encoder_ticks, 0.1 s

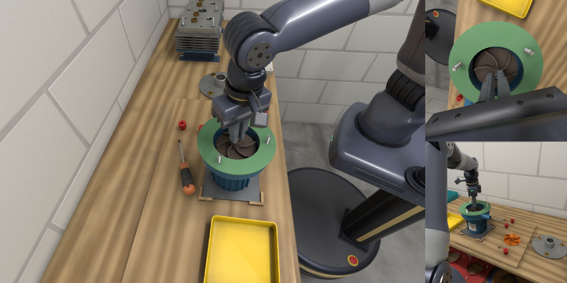R joints -49 36 70 0 73 77, 392 383 199, 0 0 -100, 48 88 1, 9. Torso joints 518. Base. Camera 262 693 596, 33 -52 -78, -85 -53 0
1490,2458,2846,2048,2883,2929,9,518,0,0,2048

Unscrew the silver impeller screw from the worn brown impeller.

1490,2458,2845,2048,2884,2582,0,518,0,0,2048
